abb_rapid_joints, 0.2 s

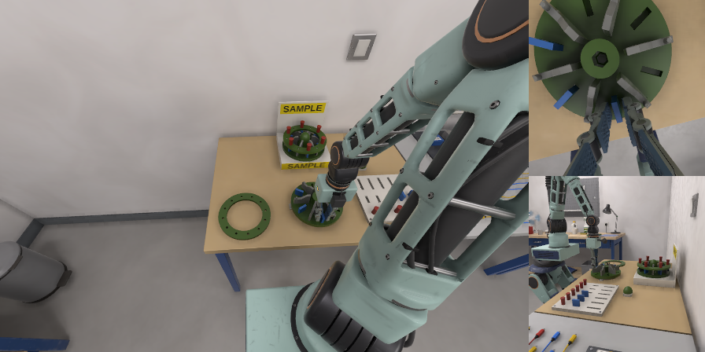R joints 42 18 28 139 -20 26 4, 327 -88 856, 0 0 -100, -2 -100 0, 20. Torso joints 330. Base. Camera -3 130 1463, 65 -4 -76, -6 -100 0
MoveAbsJ [41.9,18.3,27.6,139.3,-19.9,25.8,3.8], vmax, fine, tool0;
g_MoveTo 19.8;
Set_torso [330.2];
Set_base [0.0,0.0,0.0];

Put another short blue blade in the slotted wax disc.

MoveAbsJ [45.2,14.2,30.8,138.7,-15.1,29.7,-0.7], vmax, fine, tool0;
Set_base [-0.1,-0.1,0.0];
